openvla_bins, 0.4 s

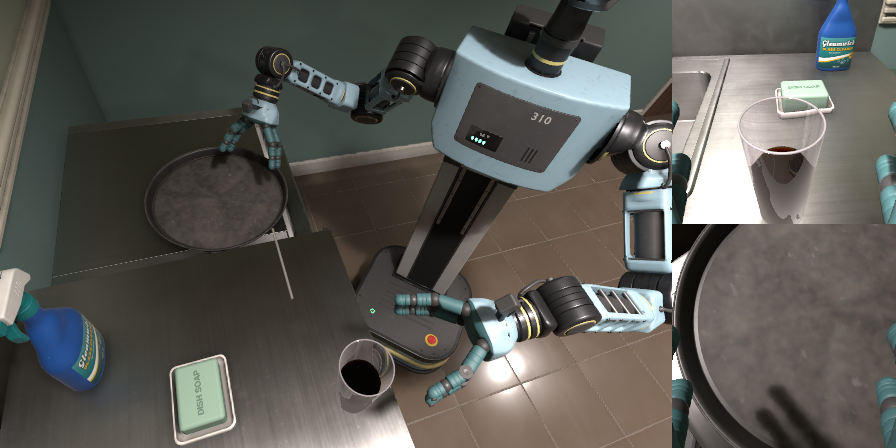R -208 -168 955, -30 92 25, -93 -34 15, 112, tips 19 -66 131, 19 66 131, -19 66 131, -19 -66 131. L 116 173 552, -97 25 -4, -23 -78 58, 112, tips 19 66 131, 19 -66 131, -19 -66 131, -19 66 131. Camera 785, 10 -61 -79

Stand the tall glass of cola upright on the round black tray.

119 159 149 128 128 128 255 128 128 128 128 128 128 128 128 128 128 128 128 104 151 149 128 128 128 231 128 121 128 128 135 128 128 135 128 128 121 128
